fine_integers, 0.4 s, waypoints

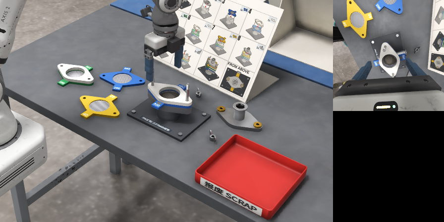R 463 -283 153, 0 1 -100, 97 -22 0, 98. Base. Camera -645 -1010 978, 68 44 -59, 56 -83 2
46268,-28297,15272,-24494,-19534,-118,9809,0,0,0

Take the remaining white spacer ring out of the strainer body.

45899,-30644,10849,-22882,-21570,-12,9809,8,-1,1
